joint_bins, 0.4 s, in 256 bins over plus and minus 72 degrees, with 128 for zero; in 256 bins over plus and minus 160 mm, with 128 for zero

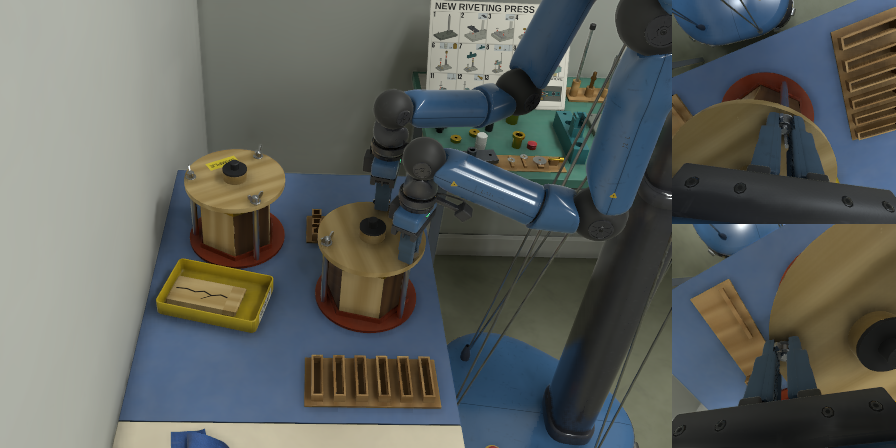R joints -36 15 89 0 -104 43, 439 46 187, 0 0 -100, 12 99 0, 13. L joints -4 -8 116 0 -107 -19, 379 195 185, 1 0 -100, 39 92 0, 13. Torso joints 828. Base. Camera 449 1274 1149, 5 -76 -64, -99 -11 5

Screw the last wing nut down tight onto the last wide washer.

128 128 128 128 128 202 0 128 128 128 128 128 128 0 128 128 128 128
